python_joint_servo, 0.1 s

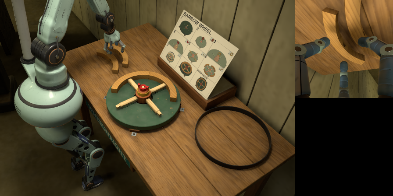R joints -16 19 133 -4 7 -100, 381 120 108, 24 9 -97, -48 87 -3, 62, tips 0 -39 147, 34 19 147, -34 20 146. Torso joints 292. Base. Camera -242 -1194 1207, 37 58 -73, 84 -54 0
arm.servo_j([-0.279, 0.333, 2.326, -0.070, 0.115, -1.739])
arm.gripper.move(0.062)
arm.move_thumb(0.000, -0.039, 0.147)
arm.move_index(0.034, 0.019, 0.147)
arm.move_middle(-0.034, 0.020, 0.146)
torso.move(0.292)
base.move(0.000, 0.000, 0.000)

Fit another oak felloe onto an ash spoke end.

arm.servo_j([-0.394, 0.399, 2.193, -0.084, 0.331, -1.770])
arm.move_index(0.034, 0.020, 0.146)
